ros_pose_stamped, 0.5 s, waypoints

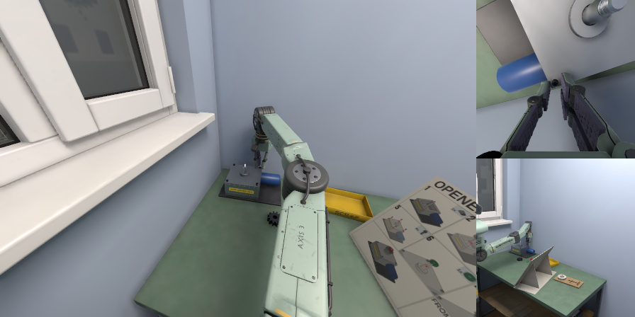R 913 123 101, 6 0 -100, 28 96 1, 16. Base. Camera 242 27 535, 82 26 -51, 30 -95 0
pose: {position: {x: 0.9131, y: 0.1227, z: 0.1013}, orientation: {x: 0.139, y: 0.990, z: 0.003, w: 0.030}}
gripper: {position: 0.0163}
base: {forward: 0.0000, left: 0.0000, turn_left: 0.000}

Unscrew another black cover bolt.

pose: {position: {x: 0.9083, y: 0.1171, z: 0.1012}, orientation: {x: 0.650, y: 0.759, z: 0.018, w: 0.023}}
